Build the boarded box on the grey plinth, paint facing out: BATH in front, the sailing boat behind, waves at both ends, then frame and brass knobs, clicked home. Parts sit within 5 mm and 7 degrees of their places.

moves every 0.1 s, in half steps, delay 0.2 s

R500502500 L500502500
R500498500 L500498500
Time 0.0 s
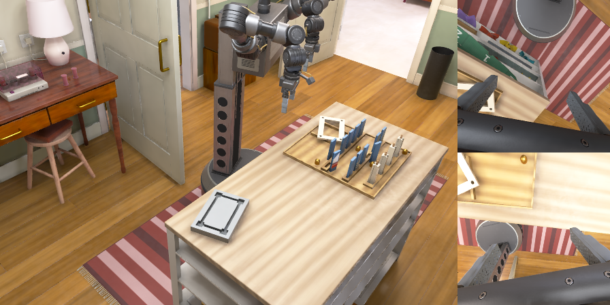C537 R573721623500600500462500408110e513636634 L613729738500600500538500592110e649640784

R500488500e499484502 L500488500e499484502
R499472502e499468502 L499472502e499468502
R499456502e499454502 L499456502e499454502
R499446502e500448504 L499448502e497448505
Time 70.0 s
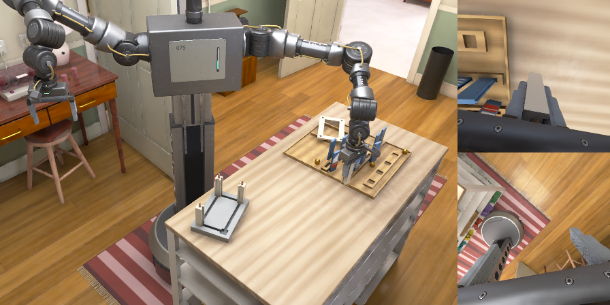C537 R366690536500600500402500479110e340603590 L625758556501600500420501440024e629661611

L390500447499530502500
L390500447500532500500e458492421
L390500447500532500500e450490418
L391500445500530500500e444490417
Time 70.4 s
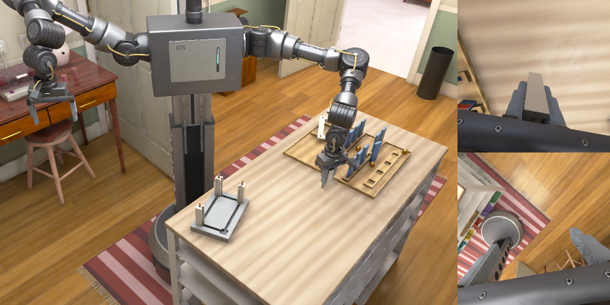C537 R366690536500600500402500479110e340603590 L603758545500600500409500459024e623662598

L391500445501530503500e442498420
L390500447501532503500e436502424
L390500447500532500500e427500424
L392500448498530499500
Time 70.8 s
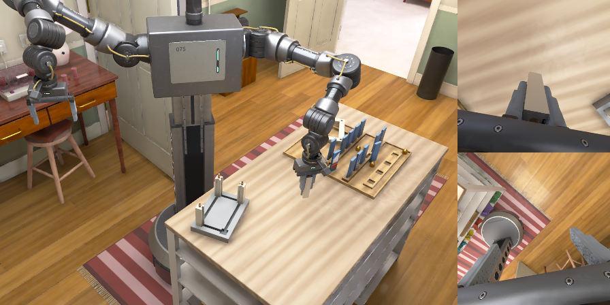C537 R366690536500600500402500479110e341604591 L581758535500600500402500479024e612660581

L392500448500530500500
L392500448500530500500
L390500447500532500500
L390502447500532500500
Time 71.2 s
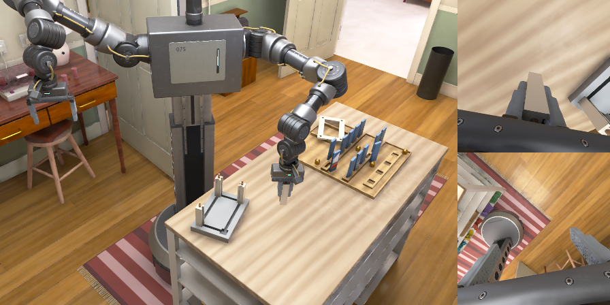C537 R366690536500600500402500479110e341604591 L559758524500600500400500501024e597661567

L390502447499532502500
L392500448497530501500
L392500448498528499500
L393504446500522500500
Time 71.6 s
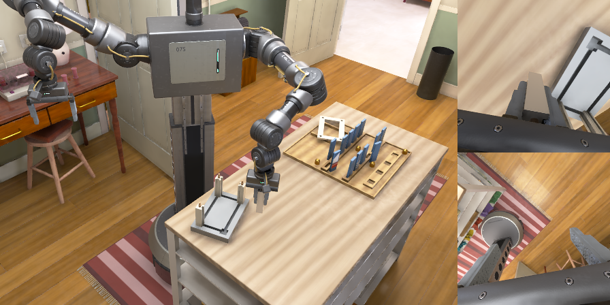C537 R366690536500600500402500479110e341604591 L539758515500600501402500520024e576662555

L394512447500518500500
L409524455
L426538464498506499500
L456544477
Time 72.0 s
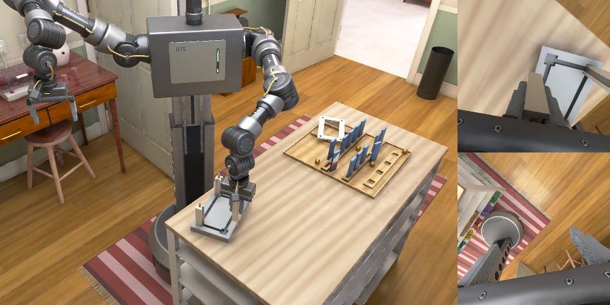C537 R366690536500600500402500479110e341604591 L515759503500600501407500537024e552664548

L480542490
L496528498
hold
hold
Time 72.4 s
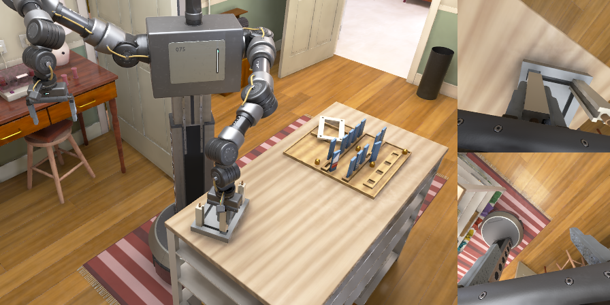C537 R366690536500600500402500479110e341604591 L507766499500600500408500538024e534671548

hold
hold
L503508499
L505514498
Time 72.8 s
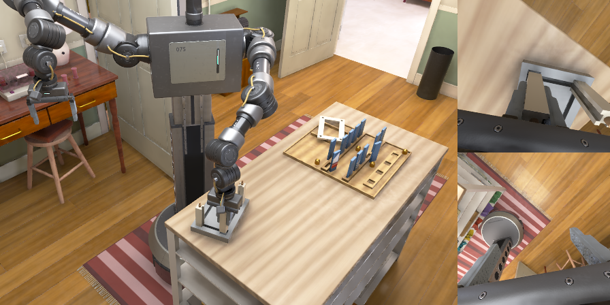C537 R366690536500600500402500479110e341604591 L507767499500600500408500538024e534672548

L503516499
L501514498
L500514500
L500514500
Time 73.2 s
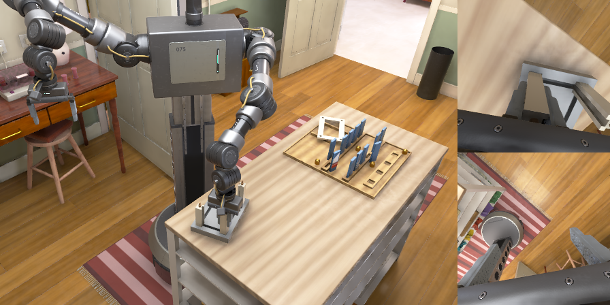C537 R366690536500600500402500479110e341604591 L508769499500600500408500538024e534674549

L500512500
hold
hold
L501514498
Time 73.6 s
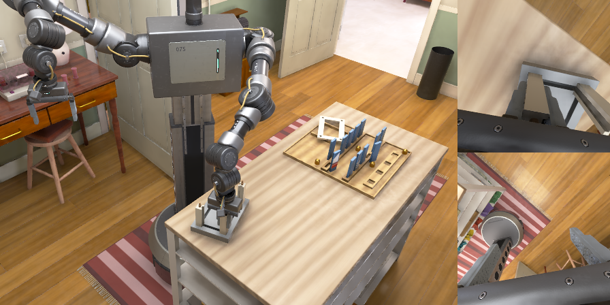C537 R366690536500600500402500479110e341604591 L507771499500600500408500538024e532675549

L501522498
L501526498
L501528498
L501528498
L501534498
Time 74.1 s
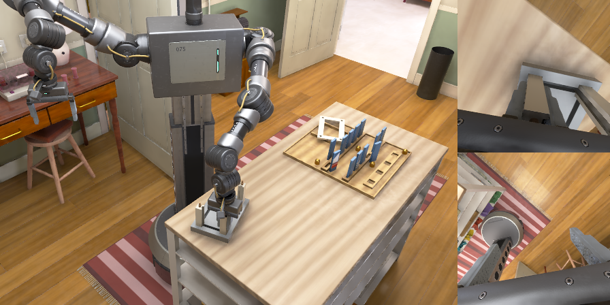C537 R366690536500600500402500479110e341604591 L507773499500600500408500538024e531677549

L501536498
hold
hold
hold
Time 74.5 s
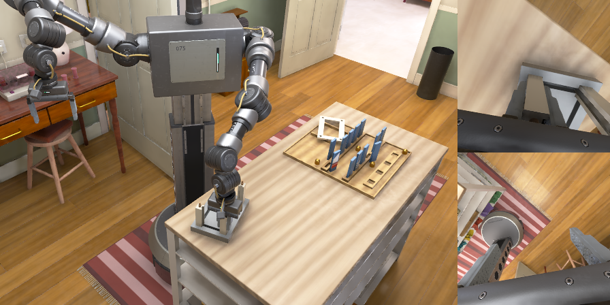C537 R366689537500600500402500479110e340604591 L507773499500600500408500538024e530678550

L501528498
L501520498
L501514498
L501508498
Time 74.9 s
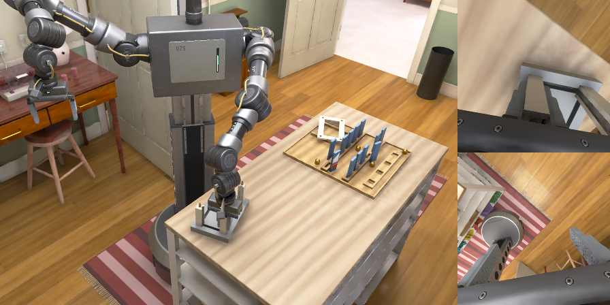C537 R366689537500600500402500479110e340604591 L507773499500600500408500538024e530678550

L501506498
L501504498500500500527
hold
hold
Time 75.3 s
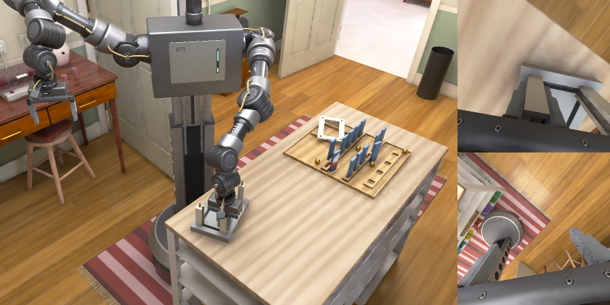C537 R366690536500600500402500479110e341604591 L508773499500600500408500538024e531677549

hold
hold
hold
hold
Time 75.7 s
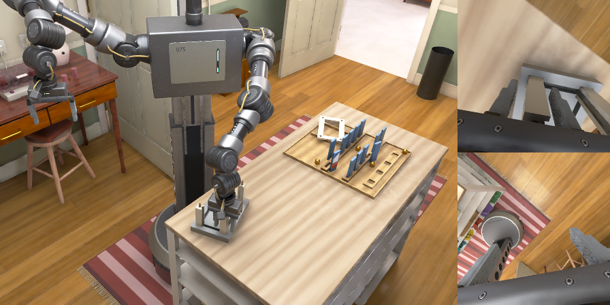C537 R366689536500600500402500479110e341604591 L508773499500600500408500538051e531677549

hold
L501498498
L500482500
L500458500
L502426501
L504402502
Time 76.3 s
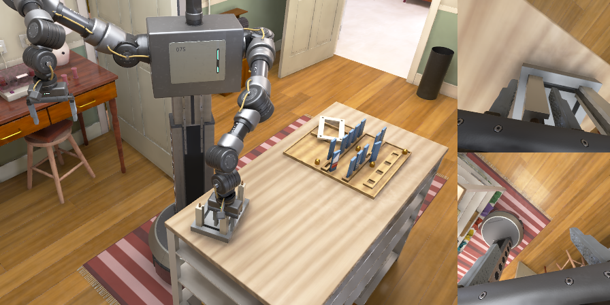C537 R366690536500600500402500479110e341604591 L507772499500600500408500538051e532676549

L507394504
L516402513502498501485
L541422530502496501500e579430505
L565444548502490501500e608436513
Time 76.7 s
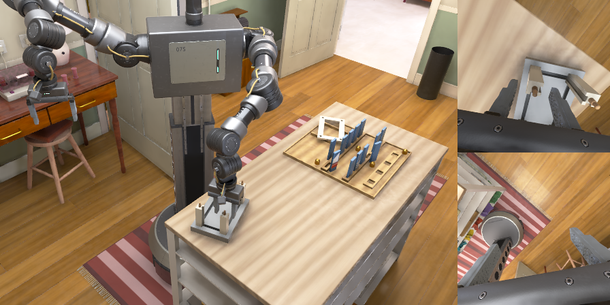C537 R366690536500600500402500479110e341604591 L508756499500600500408500538051e539663548

L588468561502480501500e620450522
L597488569502466501500e622466530
L600500572502452501500e621486536
L600506572500442500500e617492543
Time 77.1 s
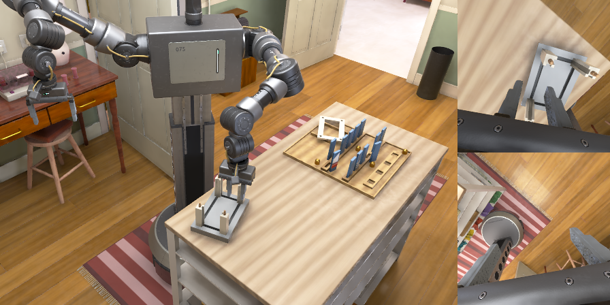C537 R366690536500600500402500479110e340604591 L519741507500600500405500532036e558651550

L597508573501438498500e610492548
L595508572503438499500e601492553
L598508571502436501500e599498561
L598508571502436501500
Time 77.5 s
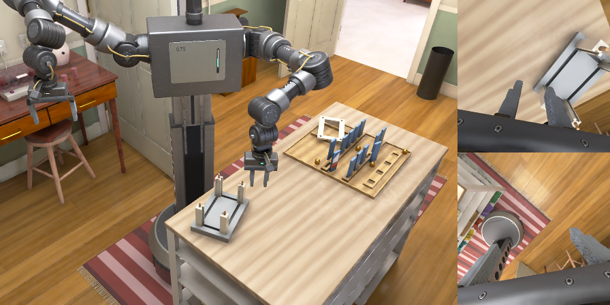C537 R366689536500600500402500479110e340604591 L539741521500600499400500495036e581648558

L598508571500436500500
L598506571501436498500
L596508571503436499500
L595508570502438501500
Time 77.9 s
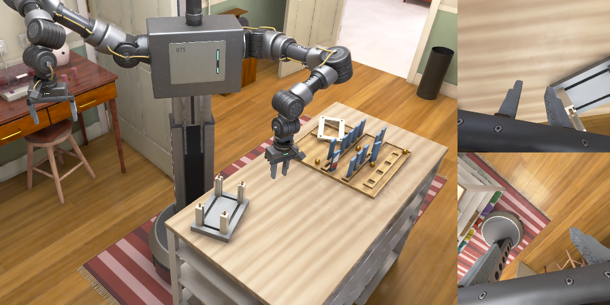C537 R366689536500600500402500479110e341604591 L558742535499600500412499453036e601649572

L596508571500438500500
L598508571500436500500e567504600
L598506571501436498500
L596506571501438498500
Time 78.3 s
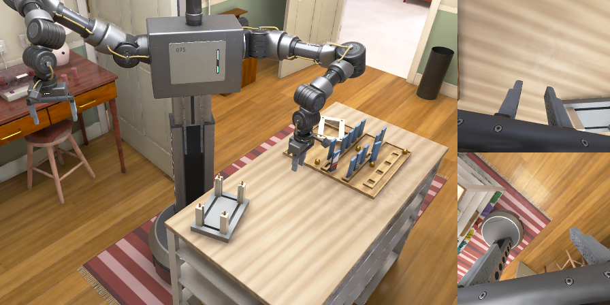C537 R366690536500600500402500479110e341604591 L578743550499600500441499419036e618652589

L596508571500438500500
L596508571500436500500
L596506571500436500500
L596506571501438498500
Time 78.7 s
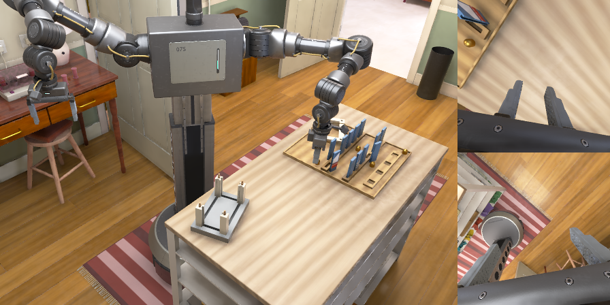C537 R366690536500600500402500479110e340604591 L598744564500600500481500402036e629654611

L596508571501438498500
L595508568500438500500
L596508571500440500500
L596508571500446500500
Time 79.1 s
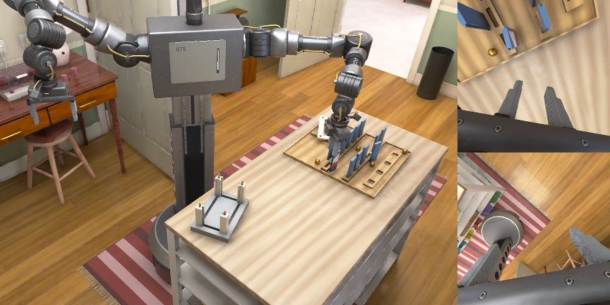C537 R366689536500600500402500479110e340604591 L615745576500600500520500402036e634658632

L595508570501458498500
L588506564501470498500
L569504549501484498500
L548504534
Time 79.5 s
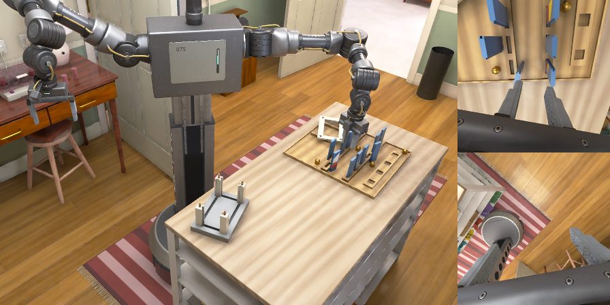C537 R366690536500600500402500479110e340604591 L634746590500600500557500418036e634661650

L525504517500498500500
hold
hold
hold
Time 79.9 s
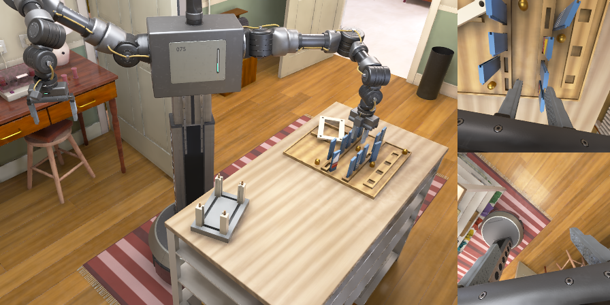C537 R366689536500600500402500479110e341604591 L647747600500600500565500424036e634663656

hold
L500500500
R500492500e502488501 L500492500e501490498
R500474500e502472501 L500476500e501472498
R500458500e501456503 L500460500e500460500
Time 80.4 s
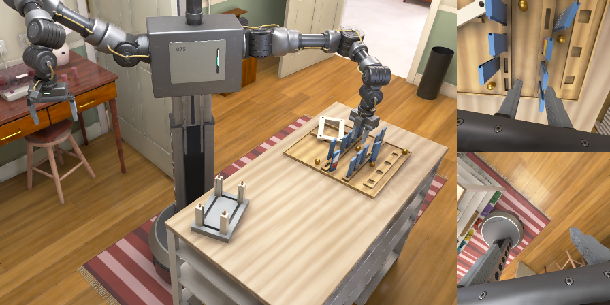C537 R366690536500600500402500479110e341604591 L647746600500600500565500424036e634663656

R499452502e501450503 L500452500e500454500
R499456502e502452501 L500454500e500454500
R500466500e499458497 L500466500e501456498
R500484500 L500484500
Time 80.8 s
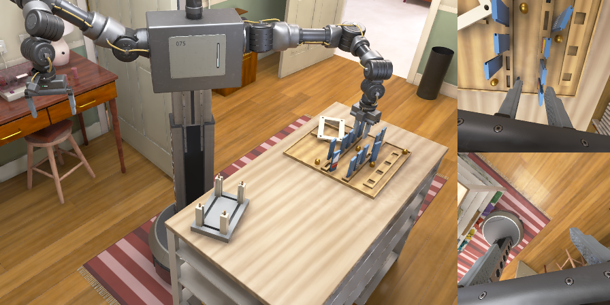C537 R366682536500600500402500479110e341597591 L647739600500600500565500424036e634656656

hold
hold
hold
R500500500 L499500502
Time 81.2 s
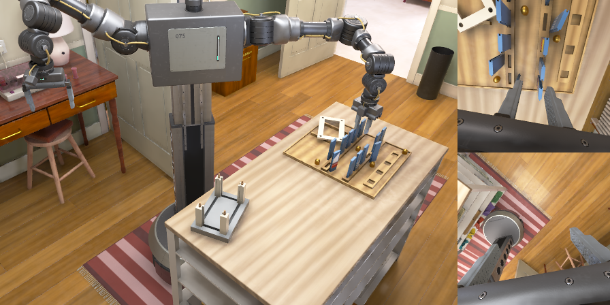C537 R366677536500600500402500479110e340592591 L647734600500600500565500424036e634650656

hold
B496500500
B485500500
B473500500
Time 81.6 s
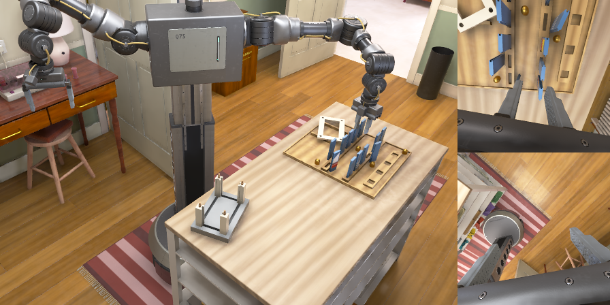C537 R366677536500600500402500479110e341592591 L647734600500600500565500424036e634650656

B468500500
B473500499
B486500501
B499500511
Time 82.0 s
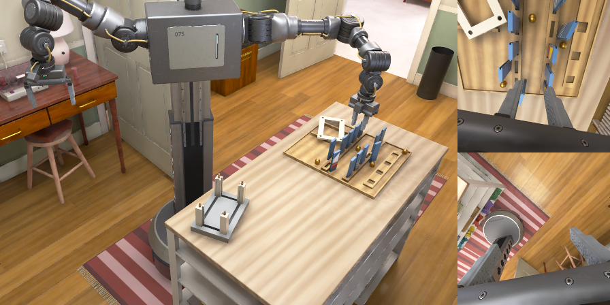C537 R365678542500600501402500479110e339592600 L646735607500600500565500424036e632650666

B506500528
R508508477 L506508485 B508500543
B508500548
L502502514 B507500540
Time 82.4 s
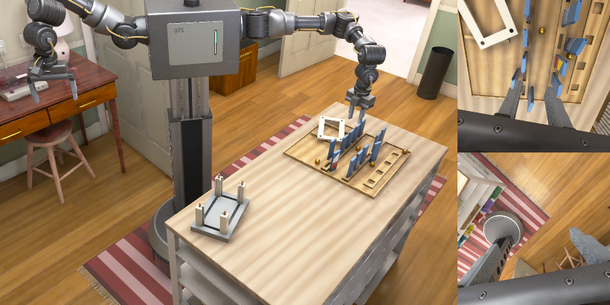C537 R367677545500600500403500476110e340592599 L646734619500600499568500427036e631650674

B503500522
L497500501
R491508495 L494498490
R492508494
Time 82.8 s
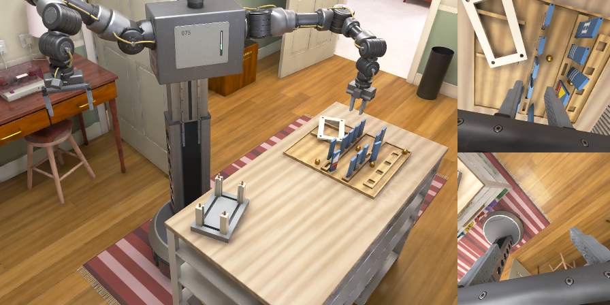C537 R383677531500600500406500465110e349591581 L651735636500600500576500435036e628650690

L499502497
hold
L503504506500500500500
hold
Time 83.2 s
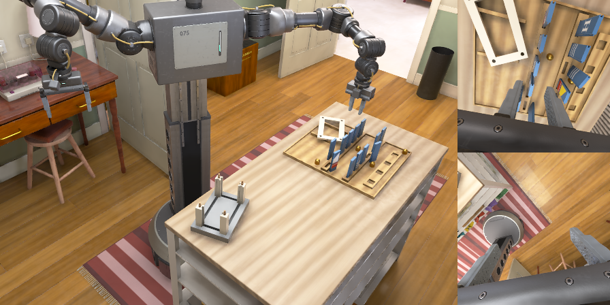C537 R381678531500600500406500465110e348592582 L650734635500600500576500435036e629650690

hold
L497500496
hold
hold
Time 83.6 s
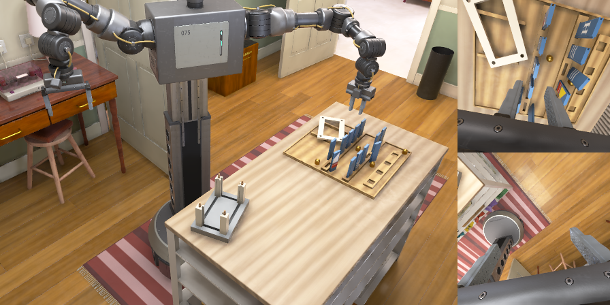C537 R382677532500600500406500465110e348592582 L650734636500600500576500435036e629650690

L503510499
L506520497
L505530494
L502538492
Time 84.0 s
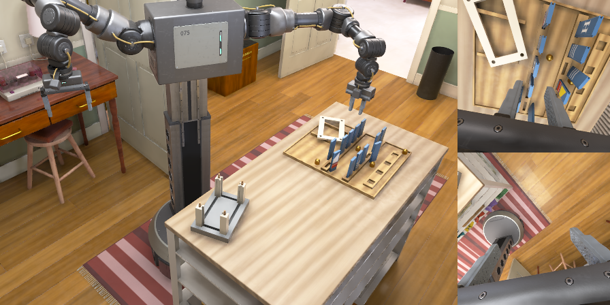C537 R382677531500600500406500465110e348592582 L650734636500600500576500435036e629650689

L501554494
L501568498
L502566501
L502550501
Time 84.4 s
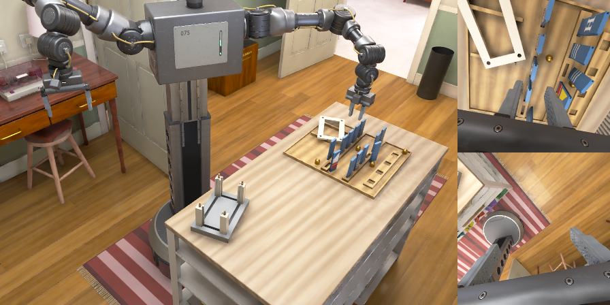C537 R382677531500600500406500465110e348592582 L651740635500600500576500435036e630651686

L500530500
L498514499
hold
hold
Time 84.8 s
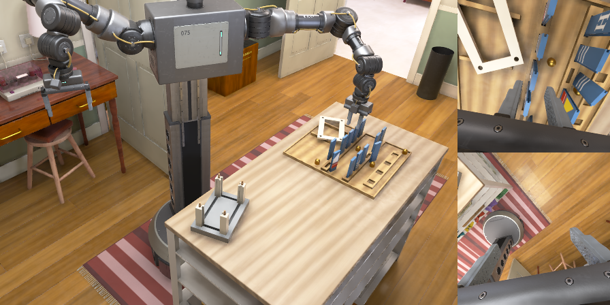C537 R382677531500600500406500465110e348592582 L651752635500600500576500435036e630652683

hold
L500516500
L500532500
L500548500
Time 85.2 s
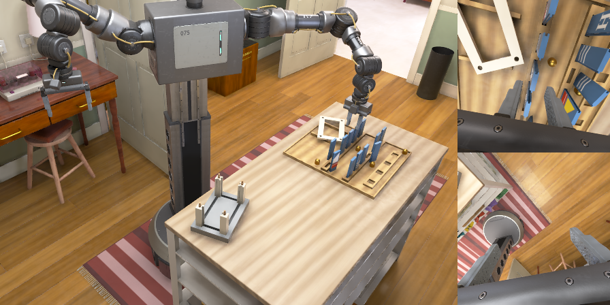C537 R382677531500600500406500465110e348592582 L651753635500600500576500435036e630652682

L500554500
L500550500
L500538500
L500522500500500500500
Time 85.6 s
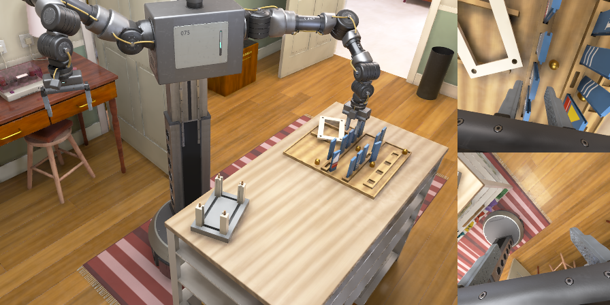C537 R382677531500600500406500465110e348592582 L651761635500600500576500435036e631654679

hold
hold
L498502499500500500464
hold
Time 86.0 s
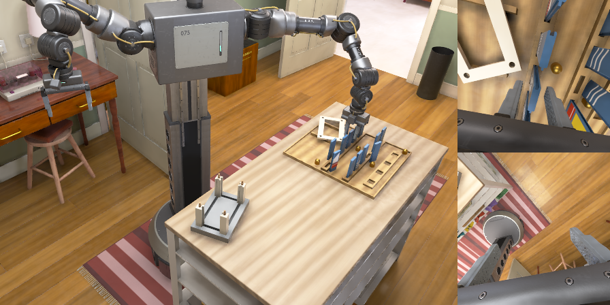C537 R382677531500600500406500465110e348592582 L651766635500600500576500435036e631655676

L500502500
hold
hold
hold
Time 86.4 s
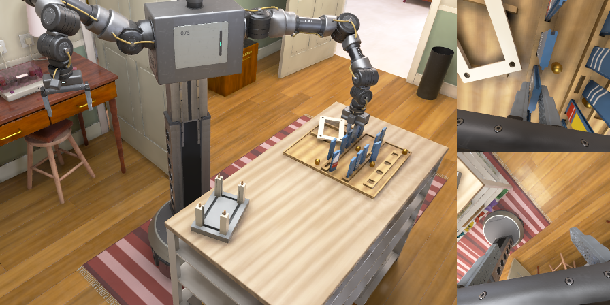C537 R382677531500600500406500465110e348592582 L651766635500600500576500435010e631655676

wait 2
L500482500
L500456500
L500424500
L498404499
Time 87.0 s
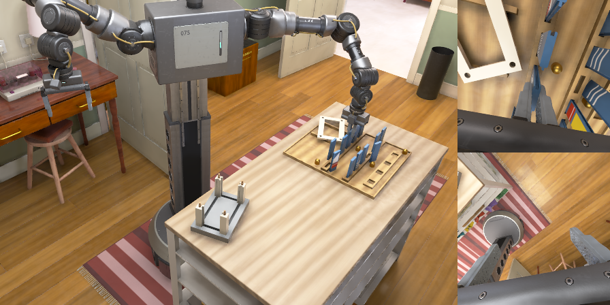C537 R382677531500600500406500465110e348592582 L651764635500600500576500435008e631655677

L495392497
L488396494
L465412477
L439432461
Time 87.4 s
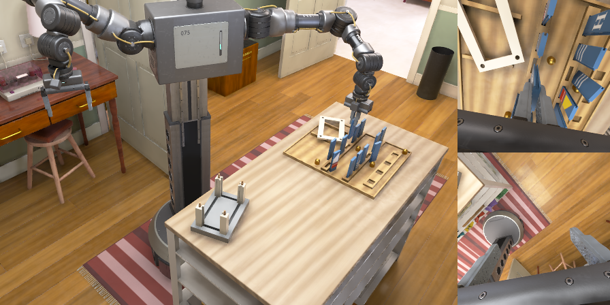C537 R382677531500600500406500465110e348592582 L651749634500600500576500435008e630651685

L417454448502498501500
L404472441501496503500
L397486437501494503500
L396494437499494502500
